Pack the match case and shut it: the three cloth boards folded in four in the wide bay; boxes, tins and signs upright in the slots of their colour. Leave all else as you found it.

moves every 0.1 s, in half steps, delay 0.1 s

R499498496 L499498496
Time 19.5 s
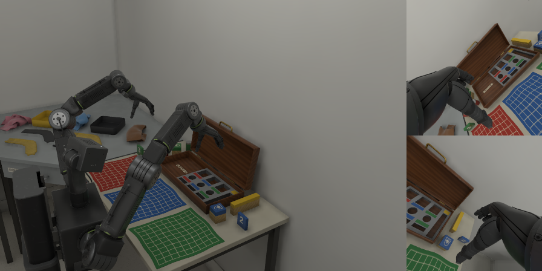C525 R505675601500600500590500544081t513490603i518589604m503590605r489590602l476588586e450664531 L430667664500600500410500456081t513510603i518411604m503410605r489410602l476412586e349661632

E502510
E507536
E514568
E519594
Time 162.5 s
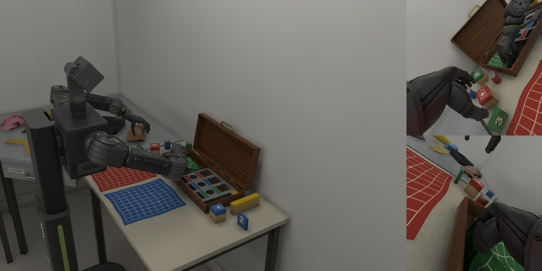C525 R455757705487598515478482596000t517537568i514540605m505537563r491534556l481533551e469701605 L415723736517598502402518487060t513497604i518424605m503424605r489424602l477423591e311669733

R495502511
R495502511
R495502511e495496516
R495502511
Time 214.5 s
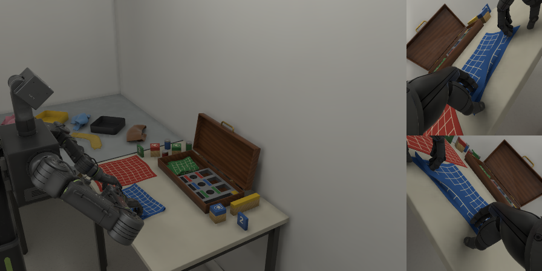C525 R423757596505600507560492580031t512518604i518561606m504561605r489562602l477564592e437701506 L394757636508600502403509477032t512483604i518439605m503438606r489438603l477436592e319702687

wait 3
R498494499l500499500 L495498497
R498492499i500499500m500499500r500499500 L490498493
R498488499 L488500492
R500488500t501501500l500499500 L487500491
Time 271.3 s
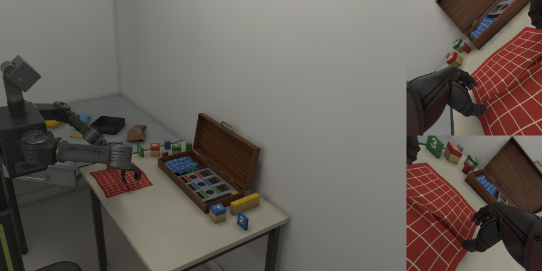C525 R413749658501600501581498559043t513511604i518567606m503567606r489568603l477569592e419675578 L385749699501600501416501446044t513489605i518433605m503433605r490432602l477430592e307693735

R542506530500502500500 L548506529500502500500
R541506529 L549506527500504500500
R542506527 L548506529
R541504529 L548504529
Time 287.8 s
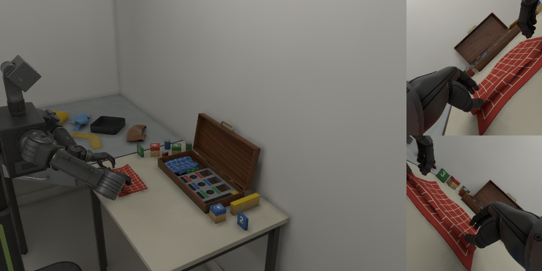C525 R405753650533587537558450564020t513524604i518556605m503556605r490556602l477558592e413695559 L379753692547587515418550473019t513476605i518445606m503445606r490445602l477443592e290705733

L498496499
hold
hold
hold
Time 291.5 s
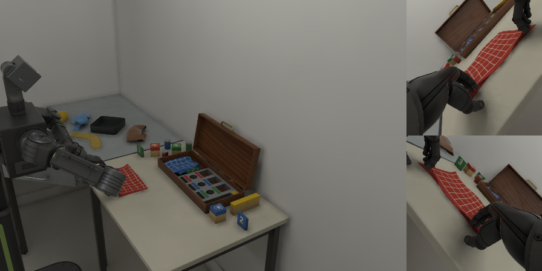C525 R392756641513598516564479574027t513520604i518559605m503559605r490560602l477561592e414692559 L366756684519598506407520470027t512480604i518441605m503441606r490440603l477439592e292702734

R503476502496486502500t500497500i500503500m500503500r500503500l500503500 L503476502498514503500t500502500i500498500
R503476502498486503500 L505474503499514504500t500503500i500498500m500498500r500498500l500497500
R504476505498484503500t500497500i500503500m500503500r500503500l500503500 L508476503499516504500i500498500
R502480511496478502500 L521482501501524506500t500503500i500497500m500497500r500497500l500497500
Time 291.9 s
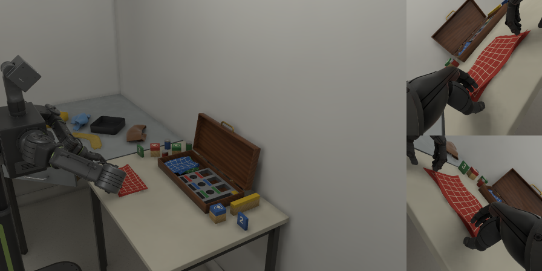C525 R393752641511598515559482579033t513517604i518563605m503563605r490563602l477565592e415688557 L367752684518598504404518478032t512483604i518438606m503438606r489438603l477436592e291698736

R501486520494470501500t500497500i500503500m500503500r500503500l500503500 L536488500501532506500i500498500r500498500
R500490526494466501500t500497500 L549490501502540508500t500503500i500497500m500497500r500497500l500497500
R498492529494464501500t500497500i500502500m500502500r500502500l500503500e511464519 L555490500502542508500e542458508
R496492531494462501500t500497500i500502500m500502500r500502500 L558490499501544506500t500503500i500497500m500497500r500497500l500497500e548452507
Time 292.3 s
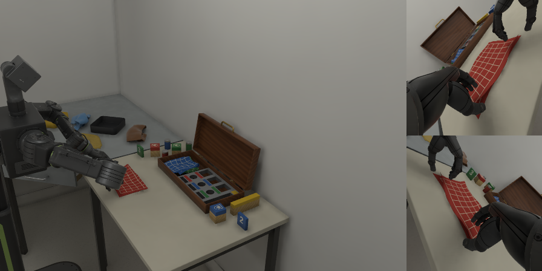C525 R393750644508599513545485588040t512514604i518566605m503566605r489566602l477568592e416683557 L373750685514599502401514496038t512486604i518435606m503435606r489435603l477433592e293693738

R496492531494462501500t500497500i500503500m500503500r500503500l500502500 L556490498501544506500l500499500e550454504
R498492529494462501500t500497500r500503500l500502500 L556490498501544506500t500504500i500497500m500496500r500497500l500497500e555452500
R498490529494462501500i500502500m500502500 L556490498503544507500t500502500i500498500m500498500l500499500
R498492529494462501500t500497500i500503500m500503500r500503500l501503500 L557490497503544507500t500504500i500497500m501497500r500496500l500497500
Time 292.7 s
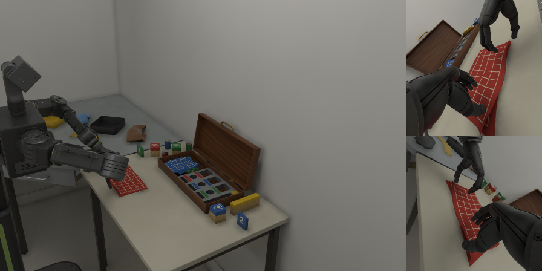C525 R393749649504599511525488596046t512510604i518568605m503568605r489569602l476571592e418677561 L382749684510599500403510521045t512489604i518432606m503432606r489432603l477430592e301686739

R496492531494462501500 L557492497502544508500t500502500r500498500
R496492531494462501500t500497500i500503500m500503500r500503500l500503500 L559492498502542508500t501504500i500496500m500496500r500496500l500497500
R496492531494462501500 L558490499502542508500t501502500i500498500m500498500r500498500
R496492531494462501500t500497500i500503500m500503500r500503500l500502499 L558490502503542507500t500504500i500496500m500496500r500496500l500497499
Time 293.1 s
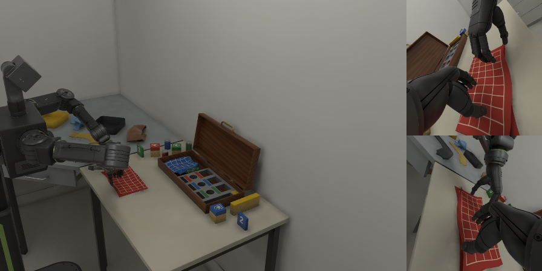C525 R392748655501600508501492600052t512507604i518572605m503572605r489572602l477575592e419667570 L393749684504600499412504548052t513493604i518428606m503428606r489428603l476426592e317673735

R496492531494464501500i500502500m500502500r500501500 L560488503504542505500i500498500e564474468
R496490531494464501500t500496500i500503500m500503500r500503500l500503499 L559488500502542504500t500504500i500496500m500496500r500497500l500497499e553516470
R496492531494464501500t500498500r500502500 L555490496501542506500
R498498529496468499500t500498500i500502500m500502500r500502500 L542500491499538504500l500496499
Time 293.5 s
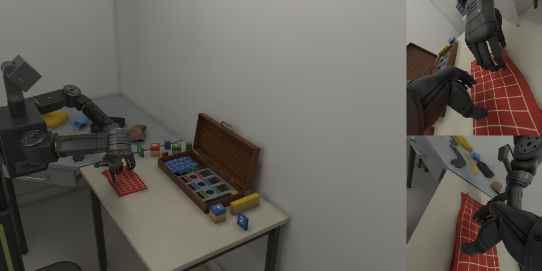C525 R392747660499600505482495598057t512504604i518574605m503574605r489575602l477574592e419659579 L402747684501600501424500565059t512496605i518425606m504425606r489425603l477425592e325669731

R497506527496474499500r500502500l500502499 L529506488499532502500r500499500
R496514524497480498500r500501500 L519514486498528499500
R495516523497482498500t500499500m500501500r500501500 L514516485499526497500l500499500
R495518523497482498500 L513518487501524498500
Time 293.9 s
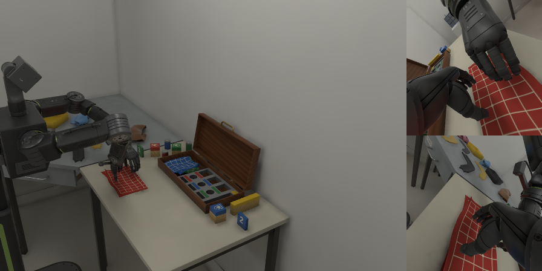C525 R392749664499600503468497595060t512503604i518576605m503576605r489576602l477575592e416651592 L407749683499600500438500578061t513497605i518424606m504424606r489424603l477422591e330677728

R492518523498482499500i500501500l499504499 L514520485500524500500t500501500i500499500m500499500r500499500
R491518525498482499500e486506551 L516520487500524500500
R493518522498484499500e491514539 L515520488500524500500
R496520514497488498500e496522528 L509520489
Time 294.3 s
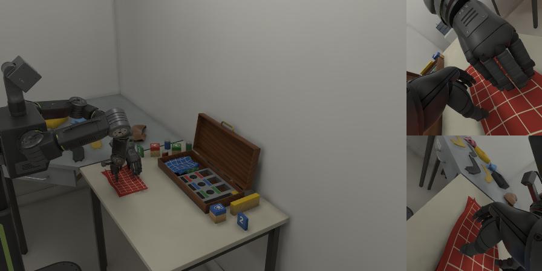C525 R391752669499600501457499590061t512503604i518576605m503576605r489577602l477578591e413651603 L410752681499600500451500587062t513498605i518423606m504423606r489423603l477423591e334683723

R497524505e500522514 L503520492
R497524501 L499522497
R498522499 L498520499
R498516499 L498518499
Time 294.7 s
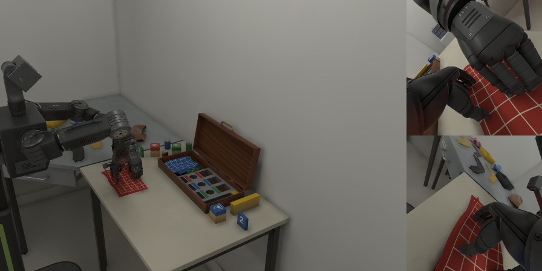C525 R390756670500600500454500589061t512503604i518576605m503576605r489577602l477578591e413654605 L411756680500600500454500589063t513498605i518423606m504423606r489423603l477423591e336686721

R498510499 L498512499
R498508499 L498508499
R498506499 L498506499
R498506499 L498506499
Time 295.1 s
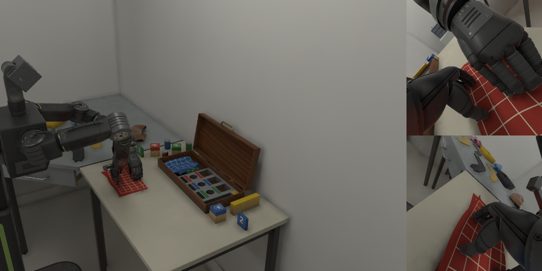C525 R391758670500600500454500589061t512503604i518576605m503576605r489577602l477578591e413656605 L411758680500600500454500589063t513498605i518423606m503423606r489423603l477423591e336687720

R498504499
L497504498
R498502499
hold
Rt501499500i499500500m500501501 L497504501
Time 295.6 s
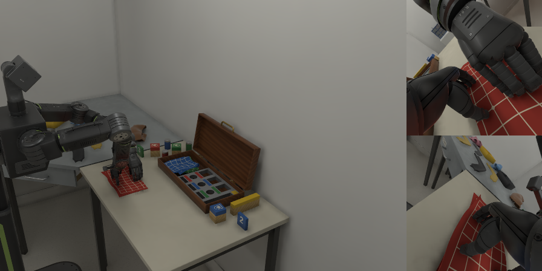C525 R390758670500600500454500589062t512502604i518576605m503576605r489577602l477578591e413656605 L411758680500600500454500589063t513498604i518423606m503424605r489423603l477423591e336688720

hold
Rt501499501
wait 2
R498504499t500503500i500498500m500499500r500495500l500495501 Lt500499500i500499500r500503500l500502501
Rt500510500i500494501m500497500r500494500l500494501 Lt500492500i500503500m500502500r500505500l500504501
Rt501517499i500491500m500495500l500495501 Lt501485500i500507500m500504500
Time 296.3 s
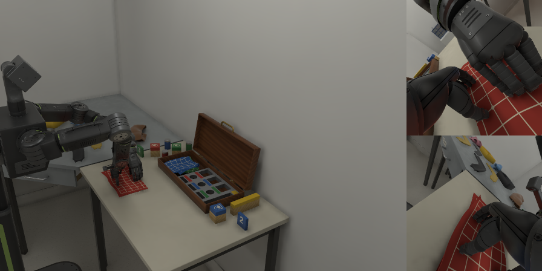C525 R390758670500600500454500589061t513502605i517576605m503576605r489576602l477577591e413656605 L411758680500600500454500589063t513498604i518423606m503423605r489423603l477423591e336688720

Rt501519499i500490500l500499499 Lt501480499i500510500m500506500r500504500
Rt501517498i500490499m500494499r500496500l500499499 Lt501482498i500510500m500507500r500504500l500503500
Rt501512498i500490499m500492499r500492500l499495499 Li500509499m500508499r500507500l500506500
Rt501506499m500494500r500493500l499498499 Li500508499m500508500r500509500l500509500
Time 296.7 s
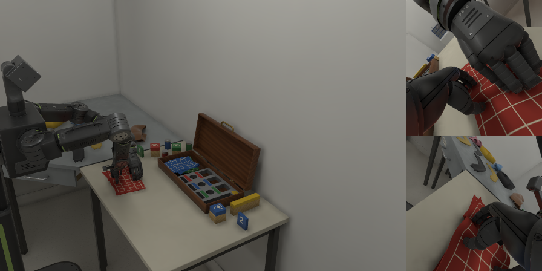C525 R390758670500600500454500589038t513519604i517568605m503570605r489570602l478569593e413656605 L411758680500600500454500589039t513481604i518431606m503429605r489429603l477427592e336688720

Rt500496500i501499500m500499500r500498500l499501499 Lt500499500m500507500r500509500l500508500
Rt500487502i501505501m500504501r500504500l500506499 Lt499502501r500507499l500507500
Rt500485502i501507501r500506500l500505499 Lt499503501m500503500r500505499
Rt500486501i500507501m500504501 Lt499503501r500504500l500504500
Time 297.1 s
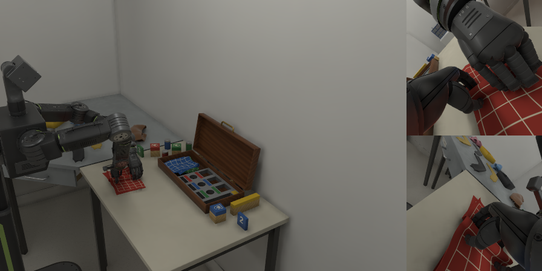C525 R390758670500600500454500589035t513518604i517564605m503567605r489567602l477569592e413656605 L411758680500600500454500589027t513477603i518438605m503437604r489440602l477438592e336688720

Rt500489500i500506500m500503500 Lm500502501
Rt500491499l500501500 Lt500503501r500502500
Ri500504500 Ll500501500
Rt501504500i500499500m500499500r500495500l500495500 Lt500503500
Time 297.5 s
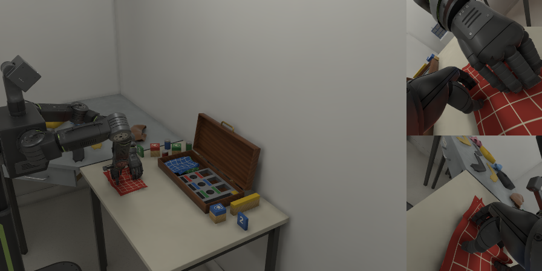C525 R390758670500600500454500589050t512507604i517570605m503570605r489570602l477571592e413656605 L411758680500600500454500589027t513478604i518438605m503439605r489443602l477441592e336688720

Rt501514500i500494500m500497500r500494500l500494500 Lt500505500i500498500m500497500r500495500l500496500
Rt502521498i500490499m500495499 Lt500508500i500495500m500494500r500491500l500491500
Rt502520497i500490499 Lt500508501i500495501r500490500l500490500
Ri500491499m500495499r500496500l500497500 Lt500508501i500495501m500494501
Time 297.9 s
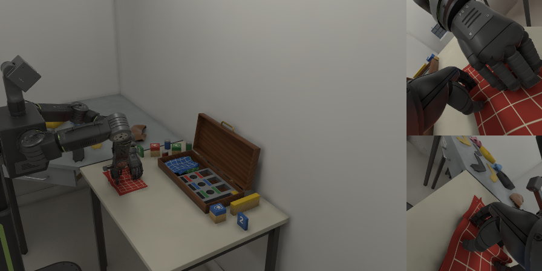C525 R390758670500600500454500589039t513516604i517566605m503567605r489565602l477566592e413656605 L411758680500600500454500589032t513482604i518437605m504438605r489439602l477438592e336688720

Rt500504500i500495500m500495501r500494500l500495500 Lt500507501i500496501m500495501
Rt499498501r500494500l500494500 Lt500506500
Rt499496502r500495500l500495500
Rt499496501i500500501r500498500 Lt500495500i500502500m500501500r500505500l500504500
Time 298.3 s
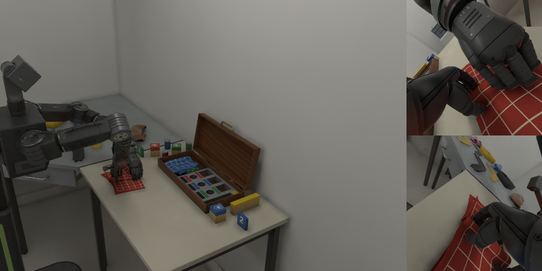C525 R390758670500600500454500589021t513527602i517559604m503562605r489559602l477561592e414657605 L411758680500600500454500589044t513489605i518433606m503433605r489433602l477431592e336688720

Rt500493501i500503500m500501500r500503500l500502500 Lt500486498i500506499m500503499r500506500l500506500
Rt500490501i500506500m500503500r500507500l500507500 Lt501479497i500509499m500505500
Rt500490501i500506500r500507500l500508500 Lt501481496i500510498m500505499
Rt500491501i500506501m500503501r500505500 Lt501489498i500507499m500505500r500503500l500503500
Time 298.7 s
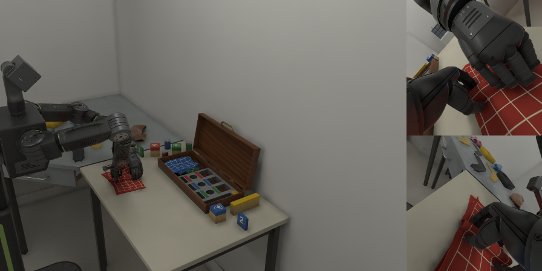C525 R390758670500600500454500589027t513522603i517560604m503562605r489560602l476562592e413657605 L411758680500600500454500589031t513479604i518437605m503435605r489438602l477436592e336688720

Rt499492501i500505501 Lt500498500i500504500r500505500l500505500
Rt500497501i500500501m500499501r500499500l500498500 Lt499503501r500504500l500504500
Rt500506500i500498500m500499500r500494500l500495500 Lt499508502i500498501m500500501r500499500l500500499
Rt501514498i500494499m500497499l500494500 Lt499512502i500496501m500498501r500496500l500496500
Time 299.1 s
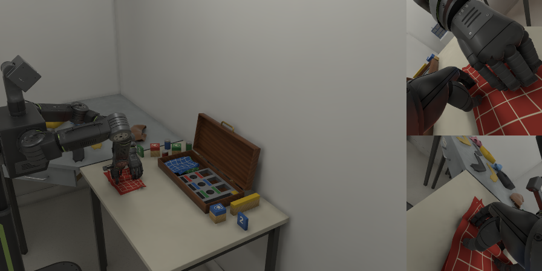C525 R390758670500600500454500589037t513514604i517564605m503564605r489565602l476567592e413656605 L411758680500600500454500589016t514470602i518443604m504440604r489442602l477441592e336688720

Rt501521495i500491498m500496498 Lt499512502i500495501r500495500l500494500
Rt501516496m500496499r500498500l500497500 Li500494501m500497501l500496500
Rt500505499i500497500r500497500l500497500 Lt500506501
Rt500497502m500498501r500497500l501496500 Li500495501
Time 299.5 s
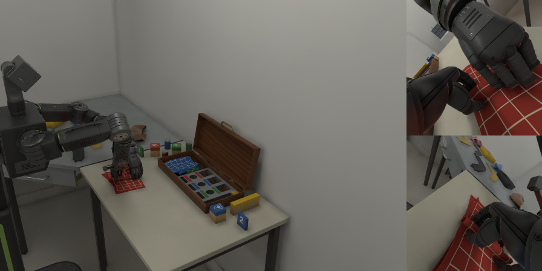C525 R390759670500600500454500589014t513532601i517556604m503560604r489559602l476561592e413657605 L411758680500600500454500589030t512481604i518440605m504439605r489438602l477436592e336688720

Rt500494502i500501501m500499501r500497500 Lt500504500i500496500
Rt500495502m500500501l500499500 Lt500496500i500501500m500501500r500505500l500505500
Rt500493502i500502501r500501500l500502500 Lt501488498i500506499m500503499r500507500l500507500
Rt499491502i500504501m500501501r500504500l500504500 Lt501481496i500510498m500504499
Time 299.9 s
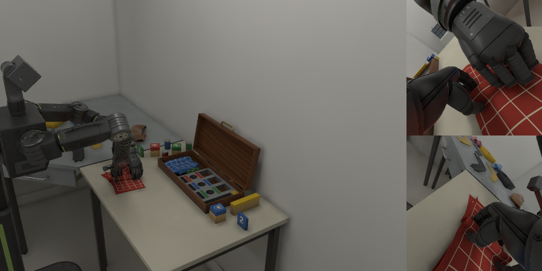C525 R390758670500600500454500589017t513528603i517556604m503559605r489555602l477557592e413657605 L411758680500600500454500589032t512483604i518438605m504438605r489440602l476438592e336688720

Rt499491501r500505500l500504500 Lt502482495i500510498m500505499
Rt499491501i500504501l500503500 Lt501491498i500506499r500502500l500502500
Rt500492501i501504501m500501500 Lt500500501i500502500r500502500l500503500
Rt500502500i501500500m500499500r500495500l500496500 Lt499502501i500501500m500501500r500503500
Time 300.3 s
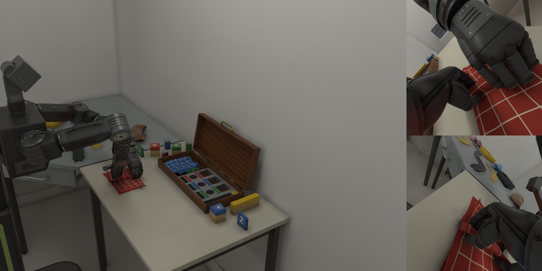C525 R390758670500600500454500589025t512521604i517558605m503559605r489560602l477561592e413656605 L411759680500600500454500589008t514466601i517447604m504444604r489445602l476443592e336688720

Rt501511498i500496499m500497499r500494500l500494500 Lt499503502i500500501m500501501r500503500l501503500
Rt502518496i500493499m500495499 Lt499504501r500503500
Rt502517495i500492498 Lt500505502i500499501l500502500
Rt501512496m500496499r500498500l500498500 Lt500501500i500501500m500501500r500502500l500502500
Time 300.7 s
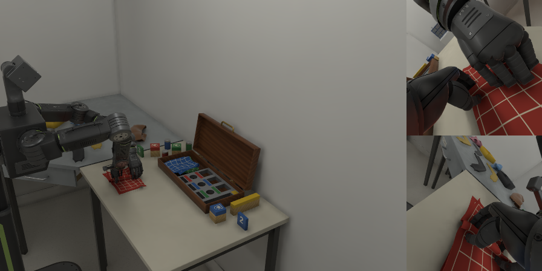C525 R390758670500600500454500589015t513529603i518555604m503557604r489555602l477556592e413656605 L411758680500600500454500589010t513468602i517448604m504445604r489448602l477446592e336688720

Ri500495499m500497500r500497500l500498500 Lt500501501i500500501l500502500
Rl500498500 Lt500496499i500502500m500502500
Rt501505498i499495499m500497499r500498500l500498500 Lt501491497i500505498m500503499r500501500l500501500
Rt501506498i499494499m500497499r500498500l500498500 Lt501487495i500507497m500505499r500502500l500501500
